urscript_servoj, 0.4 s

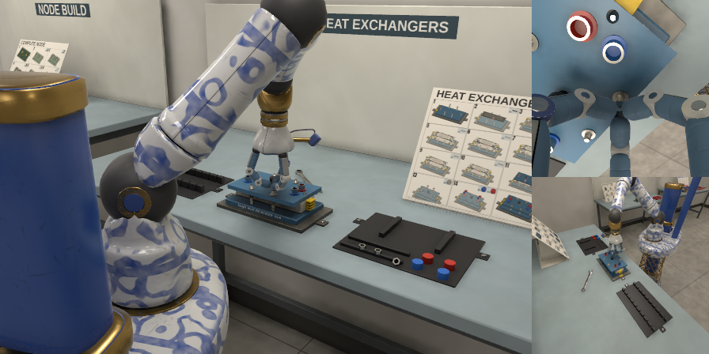R joints 70 42 72 113 -46 60 -141, 456 -108 81, 1 2 -100, -96 28 0, 7, tips 0 -12 132, 9 5 133, -10 6 132. Torso joints 503. Base. Camera -546 -354 496, 91 24 -35, 25 -97 -1
servoj([1.2189, 0.7319, 1.2575, 1.9754, -0.7951, 1.0530, -2.4522])
rq_move(242)
set_thumb([0.000, -0.012, 0.132])
set_index([0.009, 0.005, 0.133])
set_middle([-0.010, 0.006, 0.132])
set_torso([0.503])
set_base([0.000, 0.000, 0.0000])

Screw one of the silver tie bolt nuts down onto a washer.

servoj([1.2052, 0.7472, 1.2315, 1.9834, -0.8166, 1.0311, -2.4416])
rq_move(255)
set_thumb([0.000, -0.008, 0.129])
set_index([0.005, 0.003, 0.129])
set_middle([-0.006, 0.002, 0.129])
